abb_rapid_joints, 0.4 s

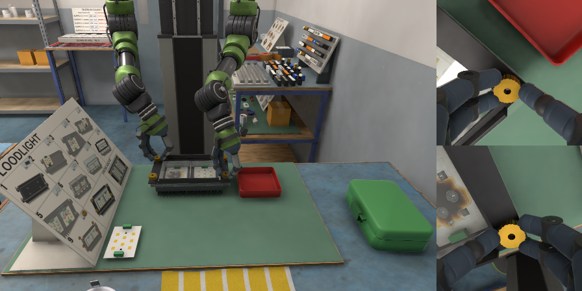R joints -13 -11 84 41 -57 104, 379 -91 845, 0 0 -100, -32 -95 0, 15, tips 0 -17 144, 12 17 146, -12 15 146. L joints -21 2 71 -41 -57 -104, 481 132 846, 0 0 -100, 79 61 0, 15, tips 0 17 144, 12 -15 146, -12 -16 146. Torso joints 837. Base. Camera 1183 70 1347, -87 4 -50, 5 100 1
T_ROB_R: MoveAbsJ [-12.9,-10.9,84.2,40.6,-57.2,104.0], vmax, fine, tool0;
T_ROB_R: g_MoveTo 15.5;
T_ROB_R: Set_thumb [0.0,-16.7,144.2];
T_ROB_R: Set_index [11.5,16.7,145.8];
T_ROB_R: Set_middle [-11.5,15.1,145.8];
T_ROB_L: MoveAbsJ [-21.0,2.1,71.1,-40.7,-57.2,-103.6], vmax, fine, tool0;
T_ROB_L: g_MoveTo 15.5;
T_ROB_L: Set_thumb [0.0,17.0,144.4];
T_ROB_L: Set_index [11.5,-15.4,146.0];
T_ROB_L: Set_middle [-11.5,-15.7,146.0];
Set_torso [836.5];
Set_base [0.0,0.0,0.0];

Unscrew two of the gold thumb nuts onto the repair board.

T_ROB_R: MoveAbsJ [-11.0,-4.3,77.9,39.8,-82.9,73.1], vmax, fine, tool0;
T_ROB_R: g_MoveTo 0.4;
T_ROB_R: Set_thumb [0.0,-3.3,139.1];
T_ROB_R: Set_index [11.5,5.9,142.5];
T_ROB_R: Set_middle [-11.5,4.1,141.8];
T_ROB_L: MoveAbsJ [-22.4,9.6,61.8,-39.9,-80.7,-72.0], vmax, fine, tool0;
T_ROB_L: g_MoveTo 0.5;
T_ROB_L: Set_thumb [0.0,4.6,139.4];
T_ROB_L: Set_index [11.5,-5.3,143.0];
T_ROB_L: Set_middle [-11.5,-6.3,142.9];
Set_base [0.0,-0.1,0.0];
